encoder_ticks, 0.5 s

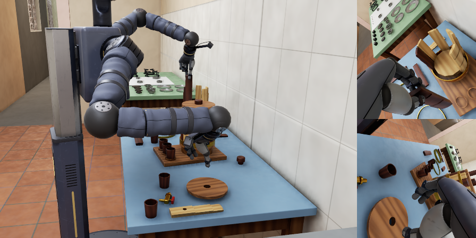R joints -48 53 44 110 111 -88 -118, 266 -417 144, 31 18 -93, -24 97 10, 54, tips 15 12 124, 24 81 125, 6 81 126, -10 40 66, -22 39 59. L joints 121 32 -127 97 89 -92 130, 552 252 312, -4 -5 -100, -27 -96 5, 5, tips 14 -37 125, 24 -57 126, 6 -58 125, -10 -42 56, -22 -42 51. Torso joints 732. Base. Camera -213 -1278 559, 40 87 -27, 91 -41 2
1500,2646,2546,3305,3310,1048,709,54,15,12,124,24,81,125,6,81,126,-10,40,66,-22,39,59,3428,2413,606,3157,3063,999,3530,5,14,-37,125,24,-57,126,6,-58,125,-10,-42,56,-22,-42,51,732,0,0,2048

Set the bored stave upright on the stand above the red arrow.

1478,2599,2534,3208,3178,991,892,54,15,13,124,24,81,125,7,81,126,-10,40,66,-22,39,59,3282,2394,638,2957,2945,1021,3471,0,19,-59,116,21,-43,120,6,-49,121,-11,-43,56,-21,-42,51,731,0,0,2048
